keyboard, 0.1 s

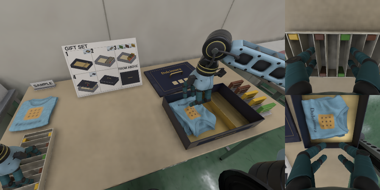R 205 365 328, -1 100 -1, 29 0 -96, 29, tips 18 -23 132, 19 23 131, -19 22 131, -19 -23 131. L -440 531 118, 0 100 0, -28 0 96, 83, tips 19 50 131, 19 -49 131, -19 -50 131, -19 49 131. Base. Head -17 46. Camera 555, 0 72 69, 100 0 0

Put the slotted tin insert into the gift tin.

L> x7 thumb 0 -2 0 index 0 2 0 middle 0 2 0 ring 0 -2 0
